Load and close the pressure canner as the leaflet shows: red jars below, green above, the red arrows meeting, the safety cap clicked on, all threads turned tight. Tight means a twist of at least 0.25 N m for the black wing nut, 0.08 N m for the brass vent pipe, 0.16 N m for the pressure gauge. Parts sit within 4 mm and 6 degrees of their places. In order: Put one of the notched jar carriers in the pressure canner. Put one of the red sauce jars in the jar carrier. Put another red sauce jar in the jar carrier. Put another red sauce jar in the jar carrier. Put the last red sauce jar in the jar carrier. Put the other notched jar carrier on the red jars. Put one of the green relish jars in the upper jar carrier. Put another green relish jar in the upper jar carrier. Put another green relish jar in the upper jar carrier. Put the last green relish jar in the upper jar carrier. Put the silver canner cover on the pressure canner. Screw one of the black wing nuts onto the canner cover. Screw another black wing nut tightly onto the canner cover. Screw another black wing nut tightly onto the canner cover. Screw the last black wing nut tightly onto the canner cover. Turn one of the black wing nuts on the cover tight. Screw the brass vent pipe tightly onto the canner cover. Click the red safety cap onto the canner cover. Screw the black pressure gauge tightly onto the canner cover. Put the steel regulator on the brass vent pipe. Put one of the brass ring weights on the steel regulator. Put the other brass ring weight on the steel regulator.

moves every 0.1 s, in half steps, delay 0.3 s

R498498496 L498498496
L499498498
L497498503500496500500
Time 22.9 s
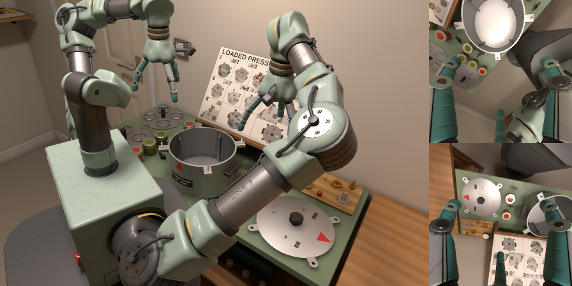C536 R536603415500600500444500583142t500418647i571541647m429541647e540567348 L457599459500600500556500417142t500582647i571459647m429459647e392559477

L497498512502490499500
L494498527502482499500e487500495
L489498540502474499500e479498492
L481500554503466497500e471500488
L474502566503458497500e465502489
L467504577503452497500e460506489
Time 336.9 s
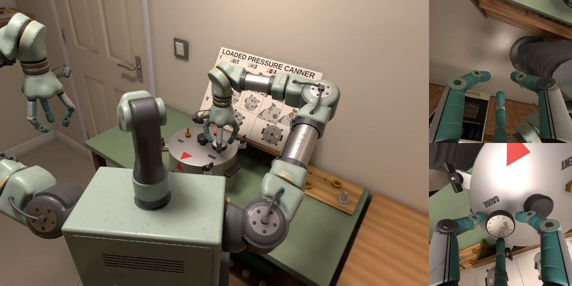C536 R504647456500600500498500600061t500462646i533519647m466520647e566588422 L386613424500600500599500517041t500529646i525486646m475486646e338586385

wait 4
R501500497
hold
hold
hold
R501498497500506500500t500503501i496498500m504497500
R501498497500518500500t500504501m505497500
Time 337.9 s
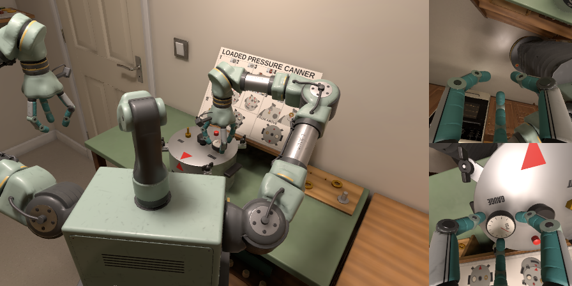C536 R504647456500600500483500599061t500462646i533519647m466520647e566588422 L386613424500600500599500517041t500529646i525486646m475486646e338586385

R501498497500560500500t500505500i495497500m505497500
R503498497501602502500t500506500i495497500m505497500
R503498497501634502500t500504499i496498499m504497499
R504498498501646502500t500507498i490495497m509495497
R502498499500650500500t500511496i485493494m514492494e499520509
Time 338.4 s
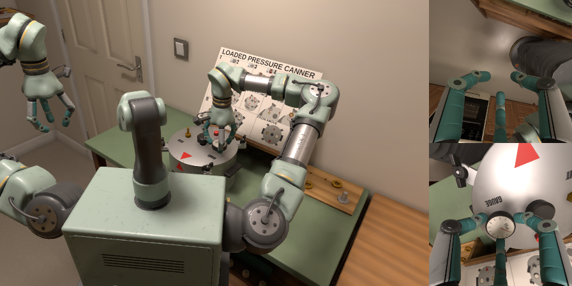C536 R504647456501600500502500600052t500466647i530517647m471517647e565588422 L386613424500600500599500517041t500529646i525486646m475486646e338586385

R502498499500652500500i485493494
R502498499500652500500
R504496498502652499500
R504496498502652499500i486494495
R502496499502652499500
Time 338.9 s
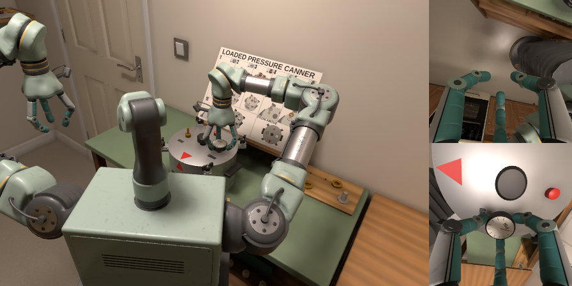C536 R504648456500600500588500547048t500468646i528515646m473516646e566591423 L386613424500600500599500517041t500529646i525486646m475486646e338586385

R502496499500652500500e500526511
R504496498500652500500
R504496498502652499500
R504496498502652499500
R503496497502650499500
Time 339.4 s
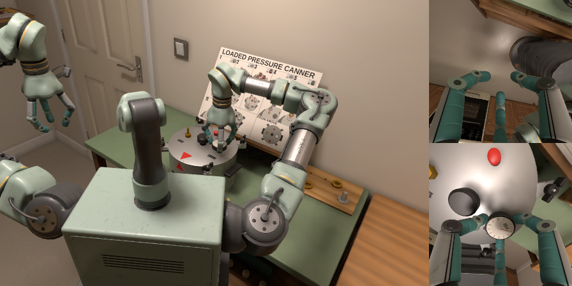C536 R504648456500600500582500442048t500468646i528516646m472515646e566595425 L386613424500600500599500517041t500529646i525486646m475486646e338586385

R503496497500650500500i487492496m516493495
R503496497500652500500
R504498498500652500500
R503498497502652499500e493536514
R503498497502652499500
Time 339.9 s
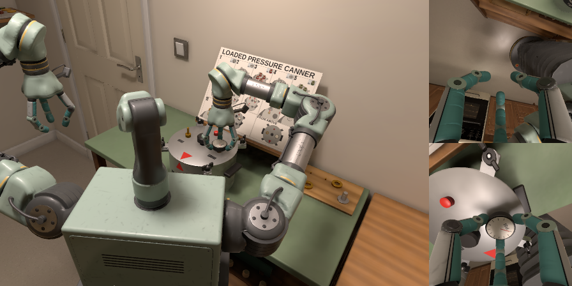C536 R504648456500600500485500401048t500468646i528516646m472516646e567600426 L386613424500600500599500517041t500529646i525486646m475486646e338586385

R503498497500652500500
R503498497500650500500
R503498497500650500500
R501498497500650500500
R501498497500652500500
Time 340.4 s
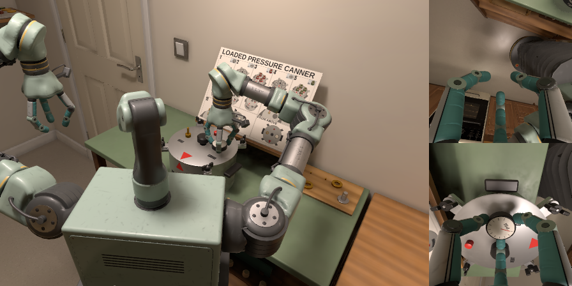C536 R504648456500600500405500469048t500469646i528516647m473517646e566607429 L386613424500600500599500517041t500529646i525486646m475486646e338586385

R501498497500650500500
R503498497500636500500i485493494m513492495
R501498497500622500500e489532509
R501498497500602500500
R501496497500568500500
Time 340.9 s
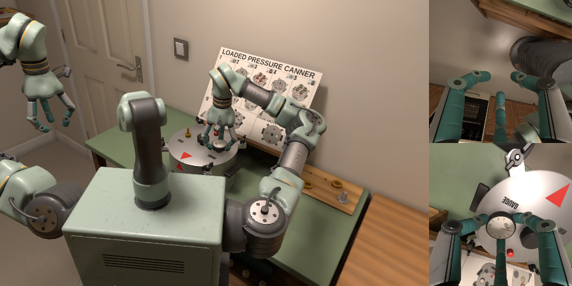C536 R504648456500600500429500570048t500468646i529516647m473517646e565613431 L386613424500600500599500517041t500529646i525486646m475486646e338586385

R501496497500534500500
hold
hold
hold
R504496498500494500500t500507498i489496497m510495497
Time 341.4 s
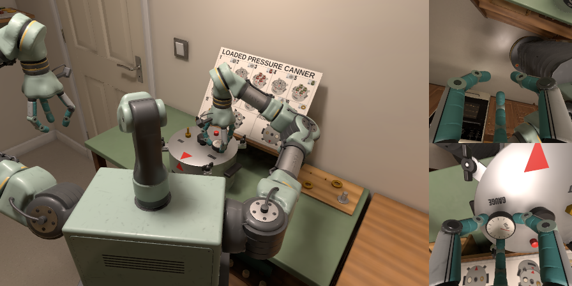C536 R504648456500600500478500598048t500468646i529516646m473516646e562620432 L386613424500600500599500517041t500529646i525486646m475486646e338586385

R504496498500482500500t500502499i497499499m503498499
R504494498500444500500t500499500i501500500m499500500e508476494
R504494498500404500500t500498500i502501500m498501500
R503492497500374500500t500497500i503501500m498502500
R501496497500362500500t500496500i503501500m497503500
R501496497500358500500t500498500
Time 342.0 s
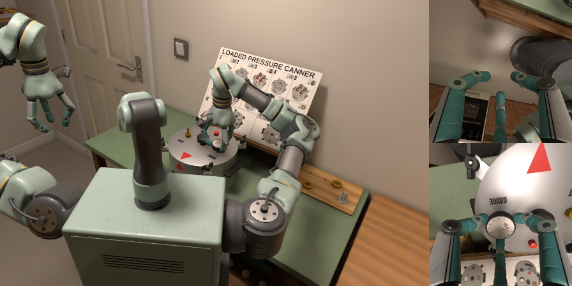C536 R504648456500600500467500595050t500467646i530517646m471516647e562619432 L386613424500600500599500517041t500529646i525486646m475486646e338586385

R501498497500358500500t500498500i501501500m497502500
R501498497500358500500
R501498497500358500500
R503498497498358501500
R503498497498358501500
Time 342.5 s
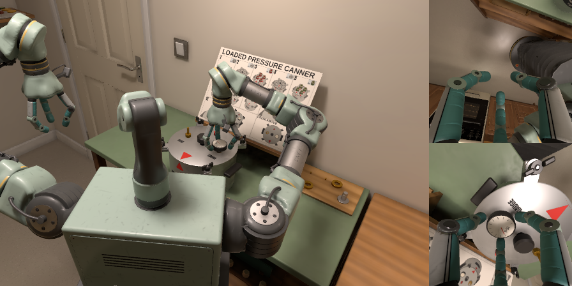C536 R504647456501600500404501526059t500463646i533518647m468519647e565611430 L386613424500600500599500517041t500529646i525486646m475486646e338586385

R504500498500358500500
R502502499500366500500
R501500497500404500500
R501500497500448500500
hold
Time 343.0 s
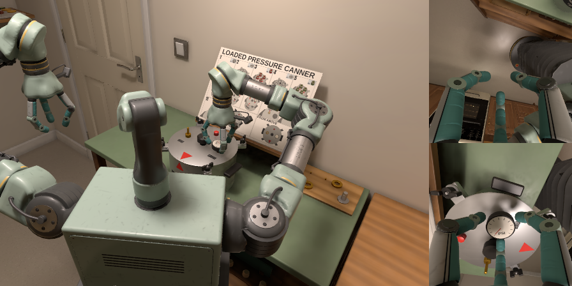C536 R504647456500600500429500430060t500462646i533519647m467520647e566604428 L386613424500600500599500517041t500529646i525486646m475486646e338586385

hold
R503498497
hold
R503498497500504500500t500504500i496498500m504497500
R501498497500510500500
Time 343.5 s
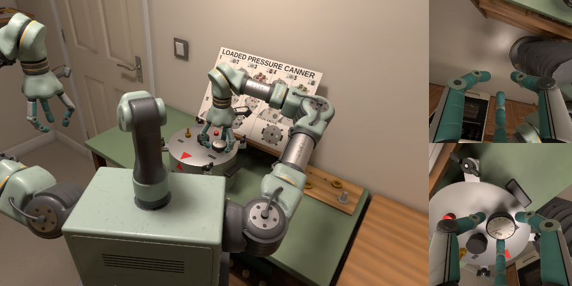C536 R504648456500600500464500407060t500462646i533519647m467520647e566601427 L386613424500600500599500517041t500529646i525486646m475486646e338586385

R501498497500530500500t500504500i496498500m504497500e498516505
R501498497501564502500t500504500i496498500m505497500
R503498497501592502500t500502500i499500500m501500500
R504498498500608500500t500503499i495497498m505497498
R504498498500606500500t500507498i489494496m510494496
R501498497500598500500t500510497i485492495m514490495
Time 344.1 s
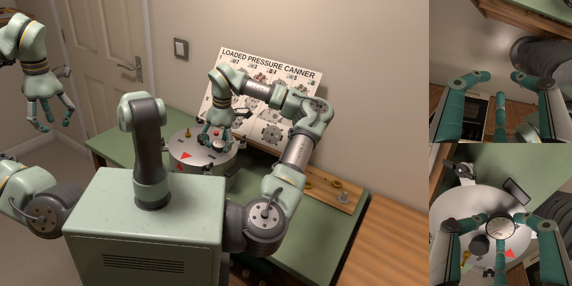C536 R504648456500600500450500413051t500467646i529517647m471517647e566603427 L386613424500600500599500517041t500529646i525486646m475486646e338586385

R501498497500588500500
R502496499500582500500
R502496499500578500500i486494495
R502496499500578500500
R502496499502578499500
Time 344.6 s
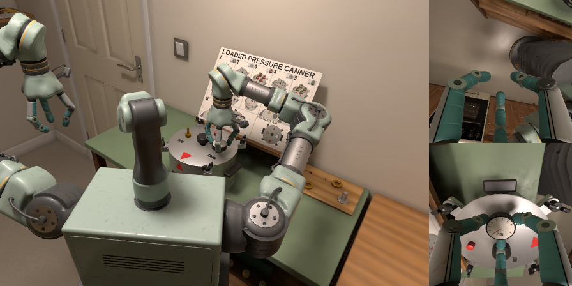C536 R504648456500600500405500469048t500468646i528515646m472517646e566607429 L386613424500600500599500517041t500529646i525486646m475486646e338586385

R504496498502580499500
R504496498503580501500
R504496498501578502500
R504496498501578502500i484496495m510489495
R504496498500580500500i483498495m509487495e491524508
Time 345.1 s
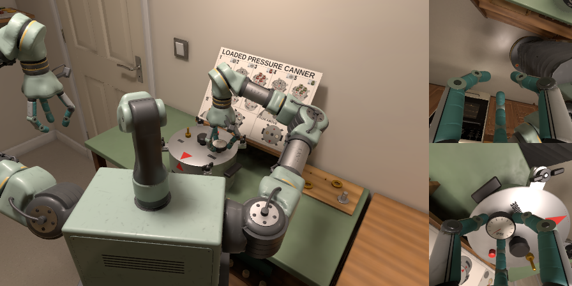C536 R504648456501600500404501526048t500468646i529515646m473517646e565610430 L386613424500600500599500517041t500529646i525486646m475486646e338586385

R501496497500572500500
R503498497500476500500i482500495m508485495
hold
hold
Ri485495495m513492495
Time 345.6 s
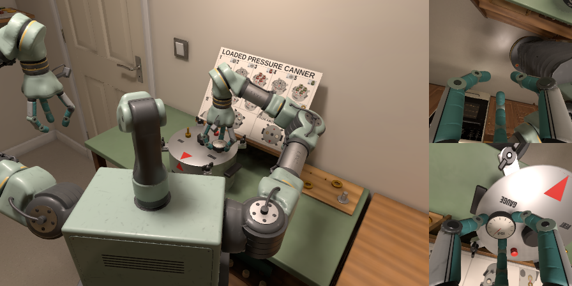C536 R504648456500600500432500574048t500468646i530513646m474519646e564615431 L386613424500600500599500517041t500529646i525486646m475486646e338586385

Ri487493495m515494495
R504498500500504500500
R504498498500514500500i488492495m516495495
R502498499500524500500
R502498499500528500500
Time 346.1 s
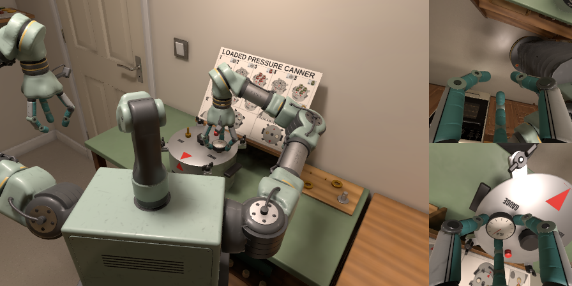C536 R504648456500600500419500558048t500469646i526518646m470513646e565614431 L386613424500600500599500517041t500529646i525486646m475486646e338586385

R502498499500530500500
R501498497500532500500i484495495m512493496
R501498497501528502500
R501498497501522502500
R501498497500498500500i482499495m510489496
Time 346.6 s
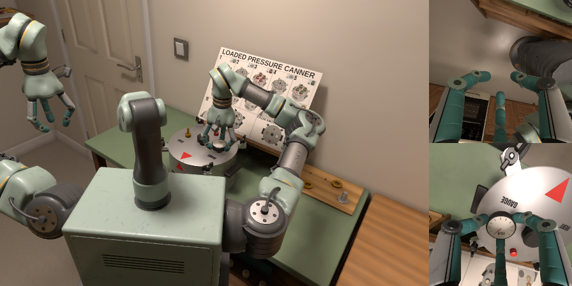C536 R504648456500600500428500570048t500469646i530515646m473516646e564614431 L387613424500600500599500517041t500529646i525486646m475486646e338586385

Ri481501495m509488496
hold
hold
hold
R504496498t500507498i487498497m509491497
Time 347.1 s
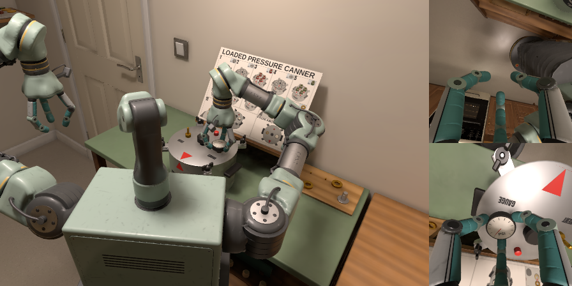C536 R504648456500600500434500576048t500469646i530513646m473518646e564615431 L386613424500600500599500517041t500529646i525486646m475486646e338586385

R504492498t500503499i494500499m503496499
R504478498t500499500i501500500m499500500
R506460498t500498500i501501500m498501500
R519450488t500497500i502501500m497502500
R537452475t500497500i502501500
R567468458t500497500i502503500m498501500
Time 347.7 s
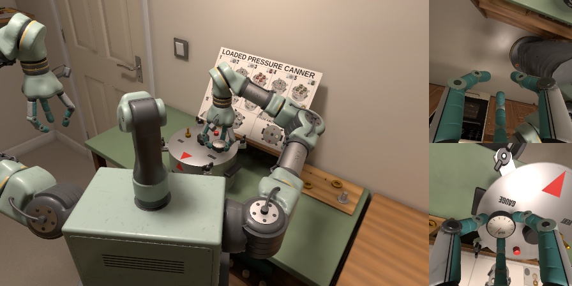C536 R504646456500600500434500575051t500467646i531514647m471518646e564614431 L386613424500600500599500517041t500529646i525486646m475486646e338586385

R594482445500498500500i501503500m498500500
R613496439i500503500
R620506440500498500500
R624516449
R624524460500498500500
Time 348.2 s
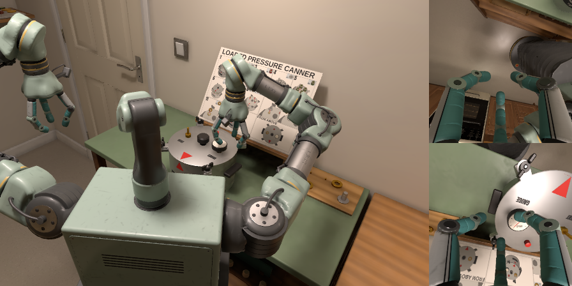C536 R515639449500600500434500575058t500463646i533517647m468519647e572609425 L386613424500600500599500517041t500529646i525486646m475486646e338586385

R625534473
R623540483
R624546491t500499500
R623548493499498498500
R624550495
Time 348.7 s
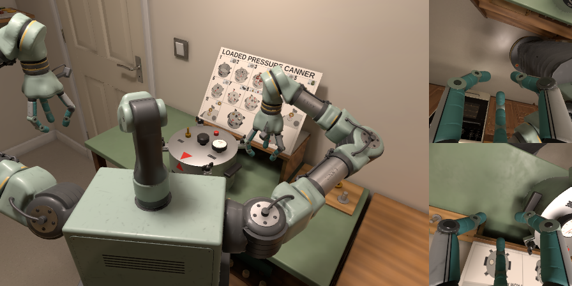C536 R542644441500600500433500574058t500463646i533518647m468519647e594612407 L387613424500600500599500517041t500529646i525486646m475486646e338586385

R622550496500498500500
R622550496
R624550495
R624548495502498499500
R624548495
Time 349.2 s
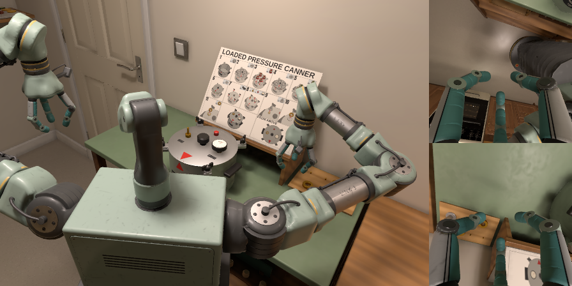C536 R568655440499600500432500573059t500462646i533518647m468519647e607618388 L387613424500600500599500517041t500529646i525486646m475486646e338586385

R622548496
R621548494499498498500
R621550494
R618550496
R601548496
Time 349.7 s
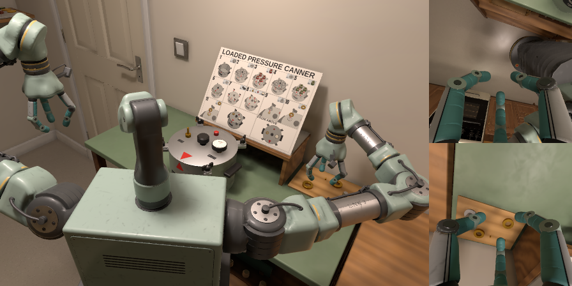C536 R594665439499600500431499573059t500462646i533518647m468519647e612623374 L387613424500600500599500517041t500529646i525486646m475486646e338586385

R579544497
R546530496
hold
hold
R499496498
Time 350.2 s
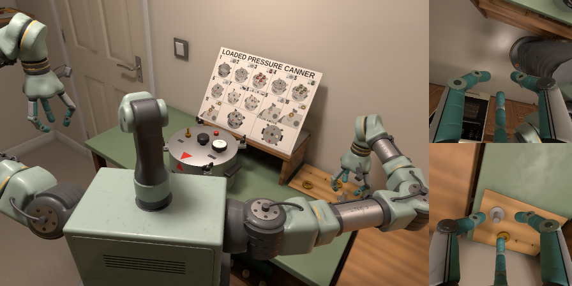C536 R616676439499600499431500572059t500462646i533518647m468519647e613625369 L387613424500600500599500517041t500529646i525486646m475486646e338586385

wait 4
R496496500
hold
R496496500
hold
hold
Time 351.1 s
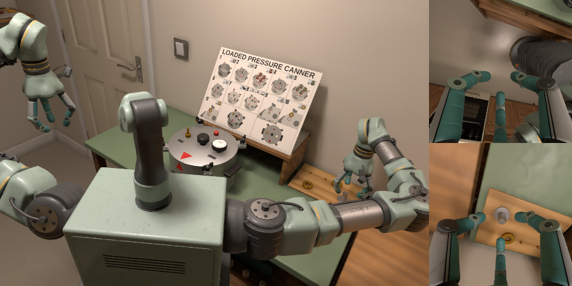C536 R618677439500600500431500572059t500462646i533518647m468519647e613626369 L387613424500600500599500517041t500529646i525486646m475486646e338586385

hold
R499502498t500504500i495498500m504497500
R497508499
R497512499502498499500t500504500i496498500m504497500
R497512499t500504500i496497500m504498500
R499512498t500504500i496497500m504498500
R499512498t500504500i496498500m504498500
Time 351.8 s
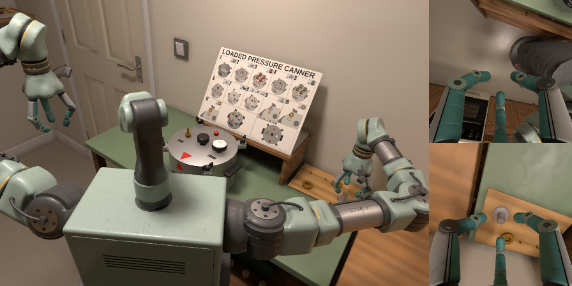C536 R617678439500600500431500572053t500465646i529517647m470517647e613626369 L387613424500600500599500517041t500529646i525486646m475486646e338586385

R497512499t500504500i496498500m504498500
R497512499t500504500i496498500m504498500
R497512499t500504500i496498500m504498500
R499512498t500504500i496498500m504498500
R499512498t500504500i496498500m504498500
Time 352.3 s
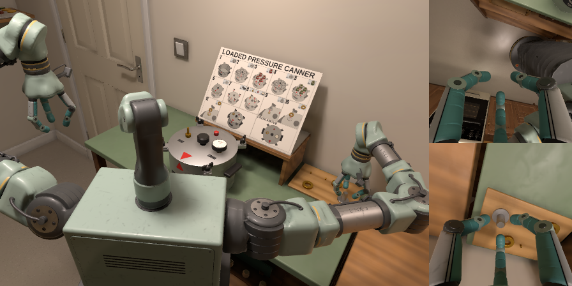C536 R617681439500600500430500571040t500471646i524514647m476514646e613627368 L387613424500600500599500517041t500529646i525486646m475486646e338586385

R499510498t500504500i496497500m504498500
R499506498t500504500i496497500m504497500
Rt500504500i496497500m504497500
Rt500504500i495498500m504497500
Rt500504500i495498500m504498500
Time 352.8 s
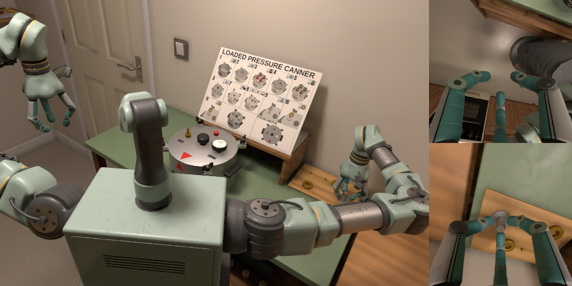C536 R617684439500600500430500571027t500478646i518510647m482511647e613628368 L387613424500600500599500517041t500529646i525486646m475486646e338586385

Rt500504501i495497500m505498500
Rt500504501i499499500m505498500
Rt500501499i496498498m503498498
Rt500506496i490494494m509495494
R499494498t500509495i486492492m512493492
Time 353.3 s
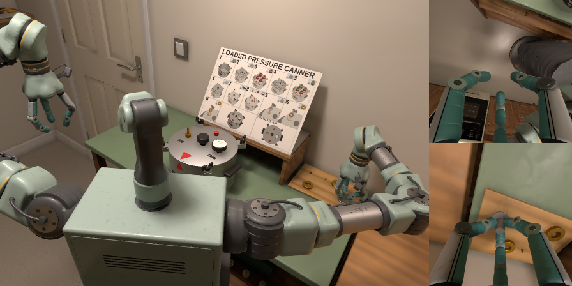C536 R617685439500600500430500571015t500484647i513507647m487508647e613628368 L387613424500600500599500517041t500529646i525486646m475486646e338586385

R497488499i488493493m511494494
R497478499
R495470498500498500500
R482456499500490500500
R464442502500480500500i488494493m511493494
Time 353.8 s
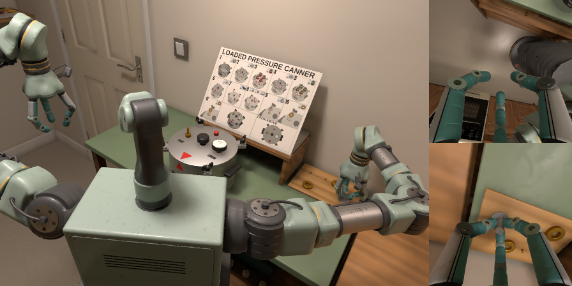C536 R617685439500600500430500571012t500484646i511506646m488507646e613628368 L387613424500600500599500517041t500529646i525486646m475486646e338586385

R433432507500468500500t500510495i486493492m513492493
R408426509500460500500t500512494i485492491m514491492
R389426510500456500500i484491491m515491491
R385426510500454500500
R383426511500454500500
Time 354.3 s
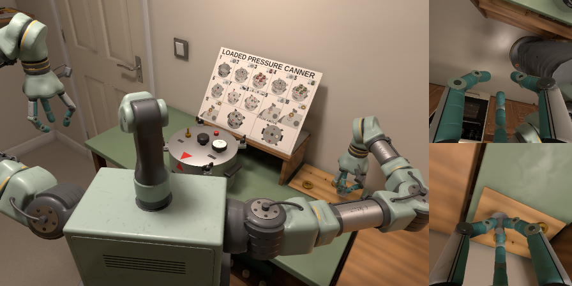C536 R612676440500600500424500564012t500484646i511506646m488506646e613626370 L387613424500600500599500517041t500529646i525486646m475486646e338586385

R385426510500454500500
R385426510500456500500
R385426510500456500500
R385426512500454500500
R385426512498454501500
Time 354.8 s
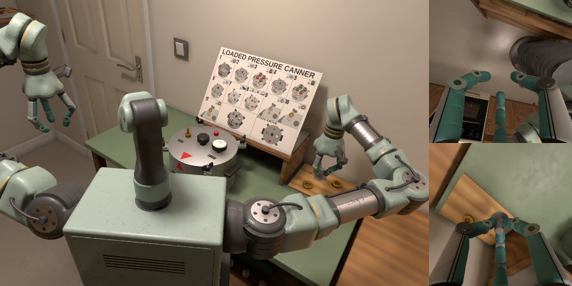C536 R588661443500600501407500536011t500485646i511506646m488506646e611621378 L387613424500600500599500517041t500529646i525486646m475486646e338586385

R384428512498454501500
R384430512500454500500
R382436518500454500500
R379444523500456500500
R377454528501468502500
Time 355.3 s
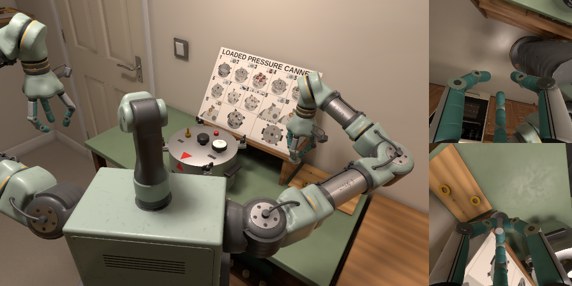C536 R564646446500600500400500503011t500485646i511506646m488506646e603612393 L387613424500600500599500517041t500529646i525486646m475486646e338586385

R375462533501482502500
R376472540
R375480544
R377490548
R378494550
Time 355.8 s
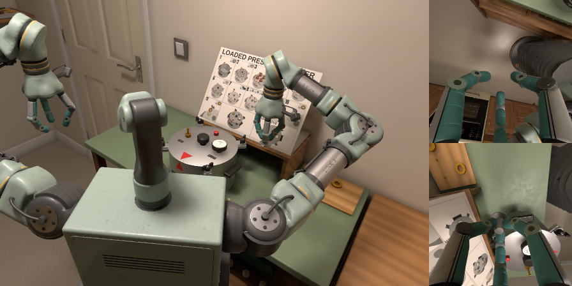C536 R538635451500600500403500476011t500485646i511506646m488506646e589602410 L387613424500600500599500517041t500529646i525486646m475486646e338586385

R378498552
R377498552t500512494i486490491
R377498552
R378496552
R380496551
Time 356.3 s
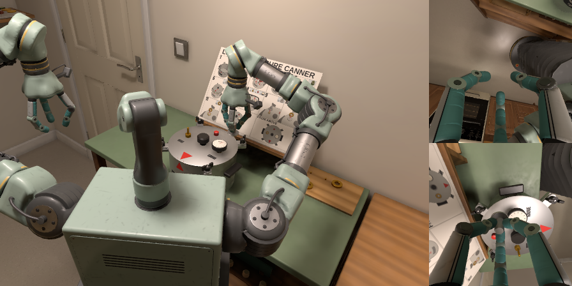C536 R512632462500600500403500475011t500485646i511506646m488506646e567599426 L386613424500600500599500517041t500529646i525486646m475486646e338586385

R384496549
R400498540
R422498531
R453498518
hold
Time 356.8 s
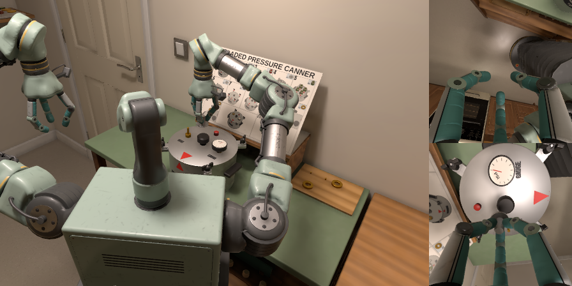C536 R486632474500600500403500475011t500485646i511506646m488506646e540596435 L386613424500600500599500517041t500529646i525486646m475486646e338586385

hold
hold
Rt500513493m514490491
hold
hold
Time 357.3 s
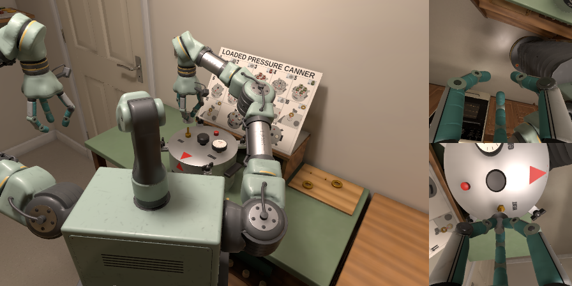C536 R475633479500600500403500475011t500485646i511506646m488506646e527595436 L386613424500600500599500517041t500529646i525486646m475486646e338586385

hold
R505498496
hold
hold
hold
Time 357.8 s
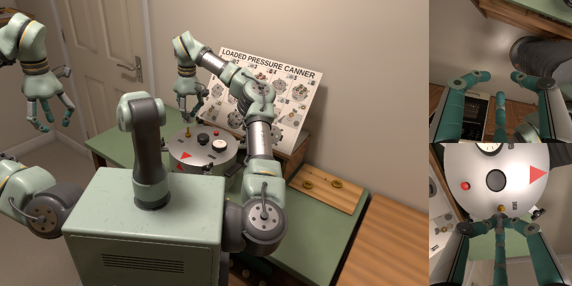C536 R475633478500600500403500475011t500485646i511506646m488506646e527595436 L386613424500600500599500517041t500529646i525486646m475486646e338586385

hold
R499508494498500501500
R499520492496500502500
R499528492i485492491
R501528493
R502524495498498501500
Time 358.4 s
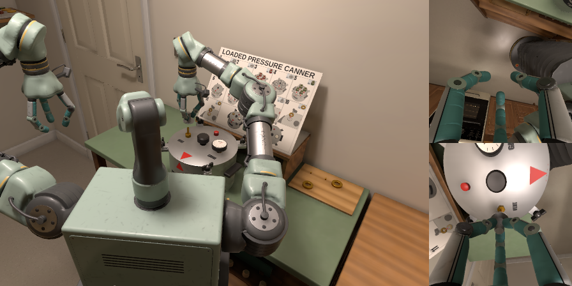C536 R475633478500600500403500475011t500485646i511506646m488506646e528595436 L386613424500600500599500517041t500529646i525486646m475486646e338586385

R502520495
hold
R501504497
hold
hold
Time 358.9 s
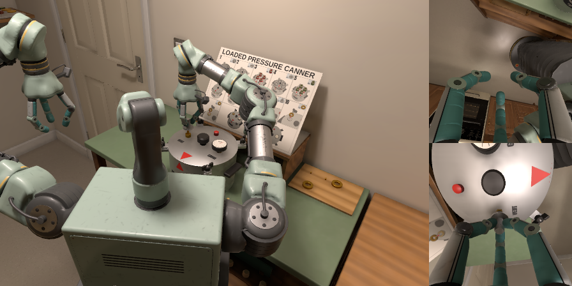C536 R475639477499600498403499475011t500485646i511506646m488506646e529600437 L386613424500600500599500517041t500529646i525486646m475486646e338586385

hold
R503512497
R503524497
R503532497
R503526497
R503516497
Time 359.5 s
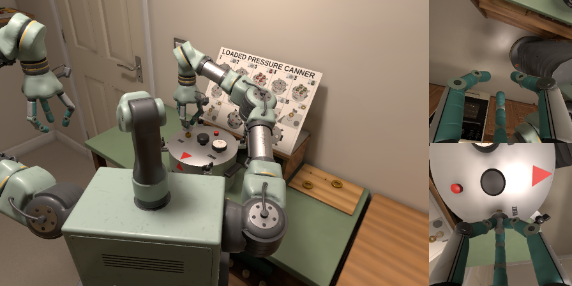C536 R475641477499600498403499475011t500485646i511506646m488506646e529601437 L386613424500600500599500517041t500529646i525486646m475486646e338586385

Ri486490491
hold
hold
Rt500506497i492495496m507495496
R502492499t500501500i499500500m501500500
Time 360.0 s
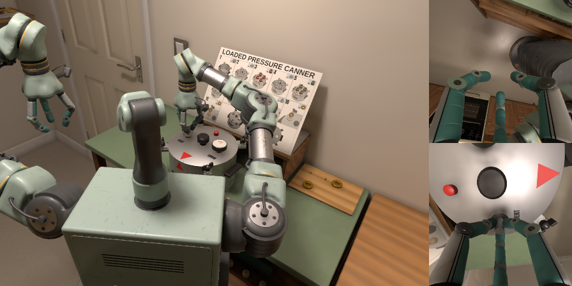C536 R475646477499600498403499475011t500485646i511506646m488506646e530605438 L386613424500600500599500517041t500529646i525486646m475486646e338586385

R502478499t500499500i501501500m499501500
R506460498t500498500i502502500m498501500
R518444490500502500500t500497499i503502499m497501499
R537440484t500492499i509505499m492504499
R571454472500504500500t500484500i515509500m486509500e562480487
R602474463502504499500t500482501i518510500m483510501e598498485
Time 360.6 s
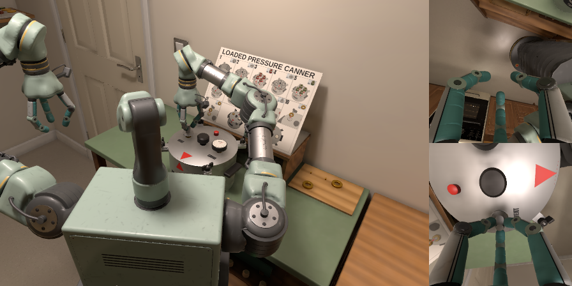C536 R475642478499600498403499475017t500482646i513508647m486508647e530603438 L386613424500600500599500517041t500529646i525486646m475486646e338586385

R623492457t500488501
R630498453500504500500i507504500m493504500
R632498453500504500500
R629498452500504500500m499501500
R629498452500504500500
